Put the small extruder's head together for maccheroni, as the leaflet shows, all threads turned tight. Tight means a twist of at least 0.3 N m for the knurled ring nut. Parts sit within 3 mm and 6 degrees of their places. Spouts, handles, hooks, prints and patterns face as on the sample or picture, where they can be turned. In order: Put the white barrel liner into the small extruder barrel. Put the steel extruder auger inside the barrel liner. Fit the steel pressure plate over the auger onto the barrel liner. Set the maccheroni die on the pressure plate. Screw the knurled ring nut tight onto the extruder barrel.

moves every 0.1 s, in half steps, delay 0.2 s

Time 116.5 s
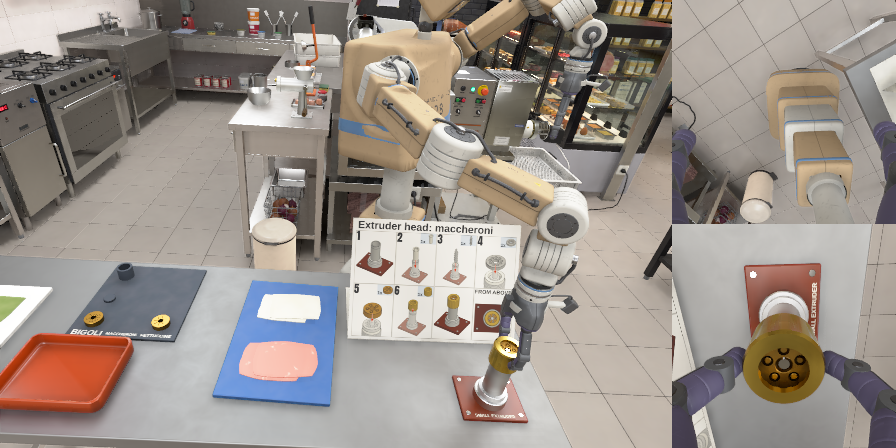C532 R596652384500600500490500400050t500467646i500533647e555564413 L661582522500600500451500413126t500575646i500426647e647504577

R499494504t500509498i500488498
R499494504498496499500t500499500i500499500
R499494504498490499500t500498500i500502500
R498496506500478500500t500496500i500504500
R498496506500444500500t500494500i500507500
R497496503500408500500i500507500e510486501
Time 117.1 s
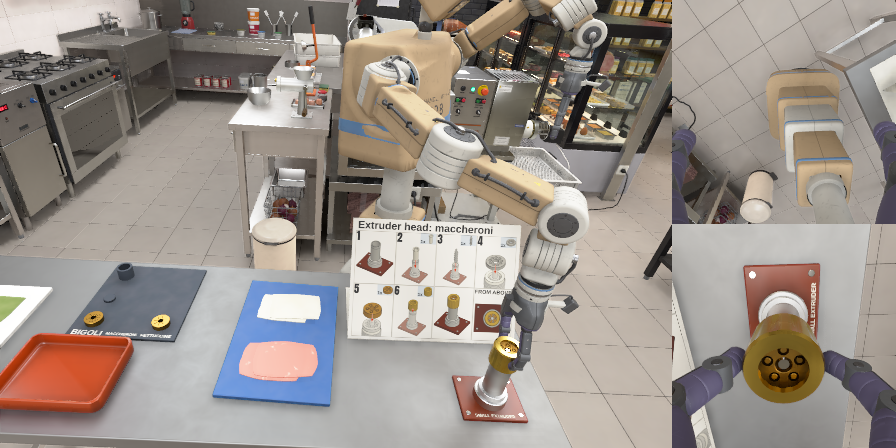C532 R596651384500600499493499400053t500465646i500534647e555564413 L661582522500600500451500413126t500575646i500426647e647504577

R497496503500390500500t500497500i500504500
R496496505498390501500i500501500
R496496505498388501500
R496496505500388500500
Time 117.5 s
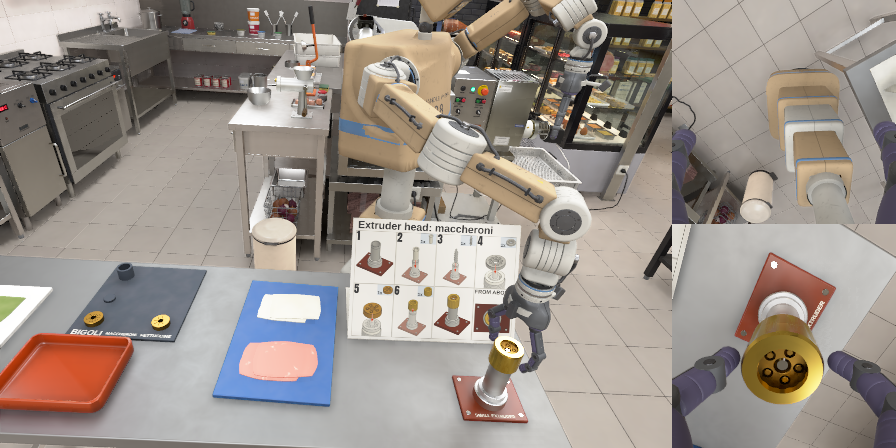C532 R596651384500600500548500413065t500459646i500541647e555561413 L661582522500600500451500413126t500575646i500426647e647504577

R498496506500388500500
R499496504499388502500e515482506
R497496503499388502500
R497494503500390500500
